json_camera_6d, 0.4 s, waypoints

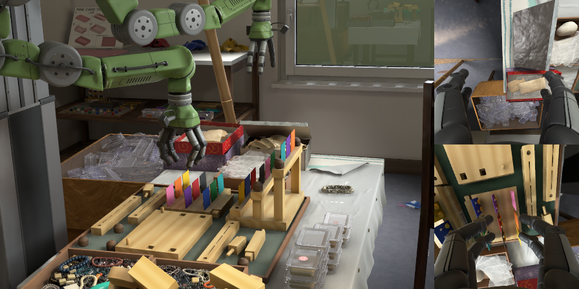R -90 41 1655, 3 96 27, -89 -10 45, 44, tips 18 -30 147, 18 30 147, -18 30 147, -18 -30 147. L 147 -257 2099, 3 96 27, -35 26 -90, 126, tips 18 74 147, 18 -74 147, -18 -74 147, -18 74 147. Base. Camera 621, -3 -96 -27
{"right": {"position": [-0.090, 0.041, 1.655], "rotation": [-0.460, 0.255, -0.850, -0.887, -0.103, 0.449], "gripper": 0.044, "thumb": [0.018, -0.030, 0.147], "index": [0.018, 0.030, 0.147], "middle": [-0.018, 0.030, 0.147], "ring": [-0.018, -0.030, 0.147]}, "left": {"position": [0.147, -0.257, 2.099], "rotation": [0.937, 0.069, -0.341, -0.347, 0.263, -0.900], "gripper": 0.126, "thumb": [0.018, 0.074, 0.147], "index": [0.018, -0.074, 0.147], "middle": [-0.018, -0.074, 0.147], "ring": [-0.018, 0.074, 0.147]}, "base": [0.000, 0.000, 0.000]}

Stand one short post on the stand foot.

{"right": {"position": [-0.125, 0.045, 1.678], "rotation": [-0.362, 0.166, -0.917, -0.929, 0.022, 0.370], "gripper": 0.033, "thumb": [0.018, -0.025, 0.147], "index": [0.018, 0.024, 0.147], "middle": [-0.018, 0.024, 0.147], "ring": [-0.018, -0.024, 0.147]}, "left": {"position": [0.147, -0.256, 2.099], "rotation": [0.937, 0.068, -0.341, -0.347, 0.263, -0.900], "gripper": 0.126, "thumb": [0.018, 0.074, 0.147], "index": [0.018, -0.074, 0.147], "middle": [-0.018, -0.074, 0.147], "ring": [-0.018, 0.074, 0.147]}, "base": [0.000, 0.000, 0.000]}
